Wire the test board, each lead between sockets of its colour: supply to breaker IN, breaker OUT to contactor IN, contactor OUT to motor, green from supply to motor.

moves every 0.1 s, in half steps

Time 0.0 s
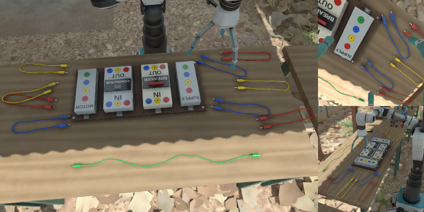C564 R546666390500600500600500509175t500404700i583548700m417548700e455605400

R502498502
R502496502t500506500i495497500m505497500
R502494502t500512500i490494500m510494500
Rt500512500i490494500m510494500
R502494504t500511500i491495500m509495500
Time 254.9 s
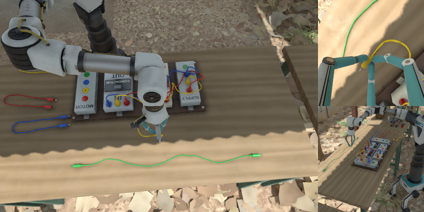C564 R490699323501599486476514596008t500486699i507505698m494505698e401619359

R495408627453432511500e464440507
R494432637449430518500e485446511
R494452643447428522500e507446518
R493470647446430528500
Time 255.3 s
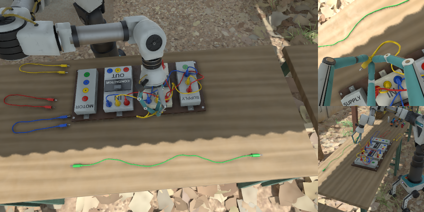C564 R490687340503592461442533574008t500486699i508505698m494505698e397609360

R493482649446432534500i495489496m500491498
R493492647445434538500i496490497m499492499
R495496647443436544500m500491498
R495498647443440546500t500514496m500492499
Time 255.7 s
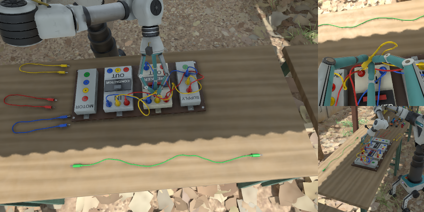C564 R489684358505580440417537543008t500486699i508505698m494505698e408602366

R495498649444444550500t500514495m501491498e647456593
R495500653444450552500t500516494i494488495m502490497e662436632
R495504655444456554500t500515495i495490497m500491498e674416686
R493514655446462554500i494488496m502490498e673422724
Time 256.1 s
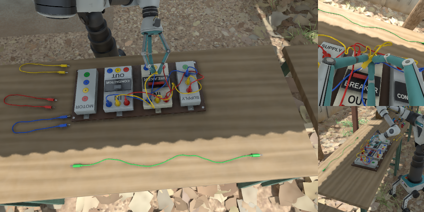C564 R490683379507561421402520507007t500486699i507505698m494505698e432593383

R491530649450468554500t500513496i496490497m500492499e661462725
R493556619457476547500t500512496m499492499e638518686
R494580583469482536500t500513496
R495586546480490524500t500514495
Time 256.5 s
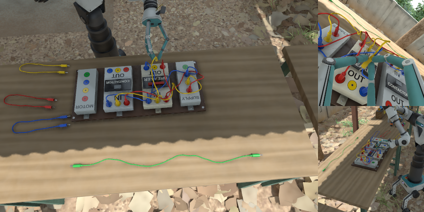C564 R489688401507539408401489487008t500486699i507505698m493505698e456591414

R498578522
R497552510
hold
hold
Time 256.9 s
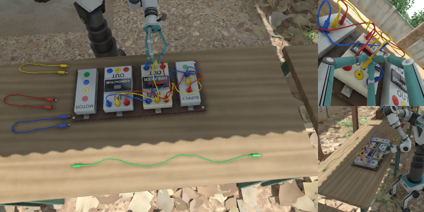C564 R489698404507535407402483486008t500486699i507505698m493505698e463600419

hold
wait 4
R500500502
hold
hold
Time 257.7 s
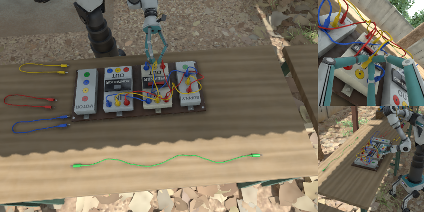C564 R489699404507535407402483486008t500486699i507505698m493505698e463600419

hold
hold
R492500501500498500500
R486502499500496502500
R484504499
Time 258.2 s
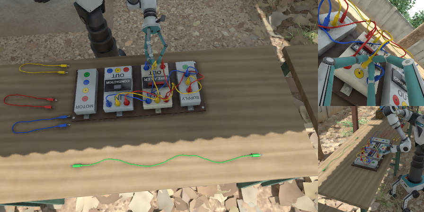C564 R488699403508536407403483485008t500486699i507505698m493505698e463600419

R490506501
hold
hold
hold
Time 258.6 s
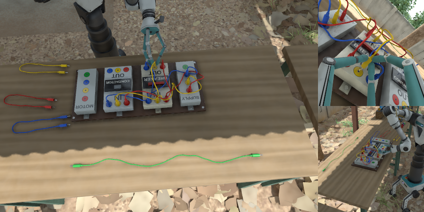C564 R487700403509536407403482484008t500486699i507505698m493505698e463601418

hold
R498502502500500498500
R498506502500502498500
R498510502
R500508504
R499506508
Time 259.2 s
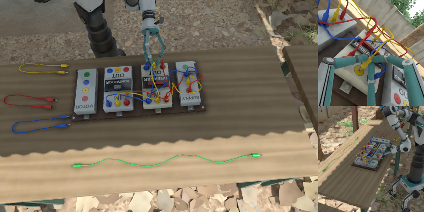C564 R487702403508536407403483485008t500486699i507505698m493505698e463602419

R499500516
R497500520
R498500522t501514495m500492498
R497502518t501516494i493488495m503491497
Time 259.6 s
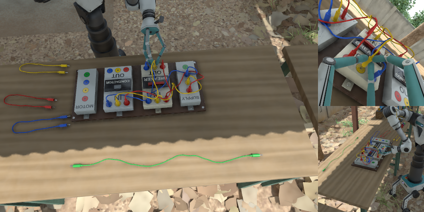C564 R487702405508536407403483485008t500487699i508505698m492504698e464603420

R499504512t501518493i491486494m505491496
R499506508i490485494m506490496
R498508506t501517494
R498510506t501517494
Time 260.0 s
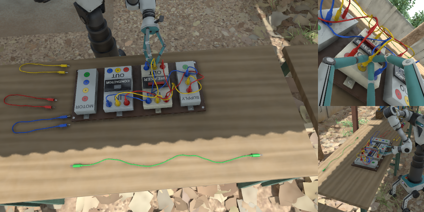C564 R487702406508535407403483485008t500487698i508505698m493504698e465603421

R498510504
R498510504
hold
R498504502t501517494m504490497
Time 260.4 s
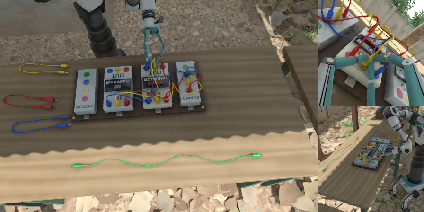C564 R487703406508535407403484485007t500487698i509505698m494504698e465604421

hold
hold
R498500502t500508497i494492497m502495499
R498496502504500500500t500499500i499500500m499500500
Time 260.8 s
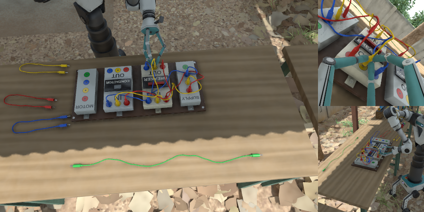C564 R487704406508535407403484485008t500487698i509505699m494504698e465604421

R500488498520504501500i501500500
R502480496542506501500t500499500i501501500m498501500
R501470490570510501500t500498500i502500500m498501500
R503462484594512501500t500498500i503501500m497502500
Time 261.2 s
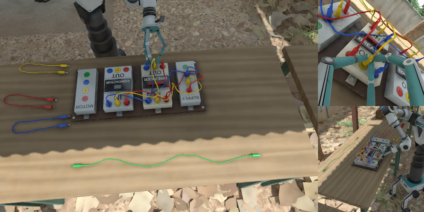C564 R487703406506550414402486485012t500485699i510507699m492505698e458599411

R505460480610514500500
R506460475618514499500
R508468475616512499500
R508474473608512498500i502501500m497502501
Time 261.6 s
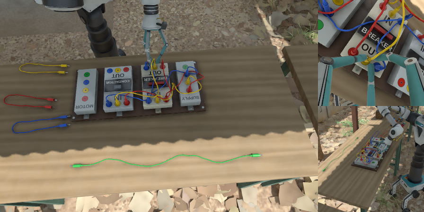C564 R487701405500590456401494487016t500483699i513507699m490506698e428595379

R506482477588510498500m496502501e356562394
R505490484568508499500t500501501i499499501m499500502e399552431
R503494492542504499500t500503501i497498501m501499501e443538462
Rt500504500e468520480
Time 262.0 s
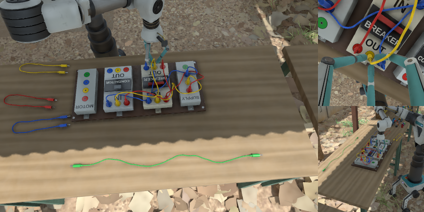C564 R487700405500600496400500490017t500484700i513507700m488507700e409603366

Rt500505499i494497498m505497498
Rt500502500i497499500m502499500
Rt500501500i497499499m502499500
Rt500506498i492495497m508495497
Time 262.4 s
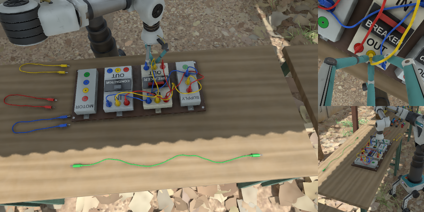C564 R488699405501600500400501490009t500488699i509505699m491506699e408603365

Rt500501500i500499500m499500500
Rt500505499i494496498m505497498
Rt500511496i487492494m512493495
Rt500510496i487492494
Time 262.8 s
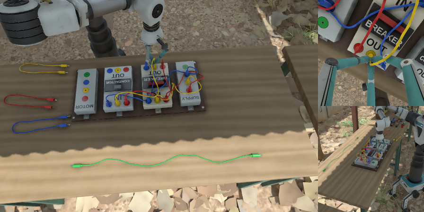C564 R487699405501600500400501491002t500491698i506504698m494504698e408603365

R500502504
R498508504t500509497i487492495
R498518504m512493495
R494528502t500511496i486491494m513492495
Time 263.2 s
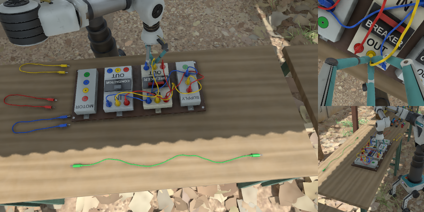C564 R488700405501600500400501491001t500492698i506503698m494503698e408604365

R492534503t500512496i484490493m515491494
R492536501t500514495i482489492m517490493
R492534501
hold
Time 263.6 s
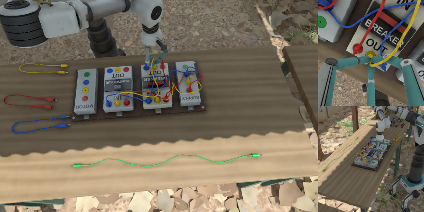C564 R487702405502600500400502490001t500492698i505503697m495503697e408605364

hold
hold
R498510502i483490493
R500494502t500510497i488493496m511494496
R500470502500500502500t500498500i502501500m498501500
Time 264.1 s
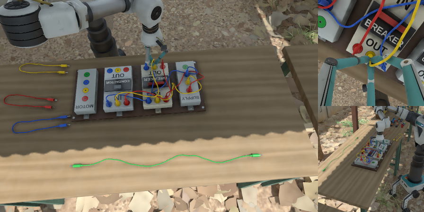C564 R487702405501600500400501491001t500491698i505503698m495503697e408605364

R498444502500500498500t500491501i510506502m490506502e482472505
R498410502t500490501i512507502m488507502e473458508
R496388504e471448512
R498386504m497502500e475452514
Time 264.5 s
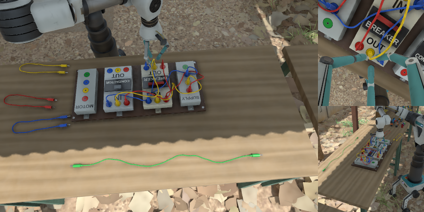C564 R487694404502600500400502491023t500482699i515509699m485509699e405600366

R500396504i501500500e481458513
R498428504
R498458504
hold
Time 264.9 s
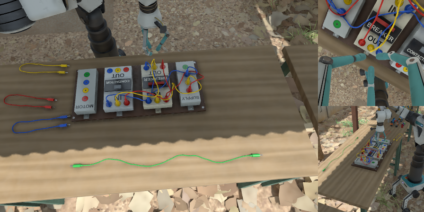C564 R487679405502600500400502491026t500481699i517510700m483510699e402595367

hold
hold
hold
Ri499500500 B497500500
